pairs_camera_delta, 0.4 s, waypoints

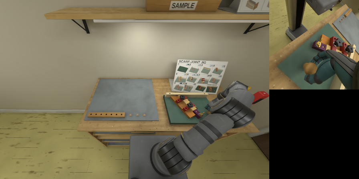R 577 143 659, 50 58 64, -87 31 39, 36, tips 13 13 104, 20 62 105, 5 61 105. Base. Head 0 49. Camera 1544, 0 -66 -75

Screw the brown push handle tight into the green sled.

position x=+2 y=-3 z=+3 rotation rx=+0.0 ry=+31.8 rz=+35.9 grip=-18 thumb thumb_x=+2 thumb_y=+21 thumb_z=-4 index index_x=-1 index_y=-8 index_z=-1 middle middle_x=+0 middle_y=-8 middle_z=-3
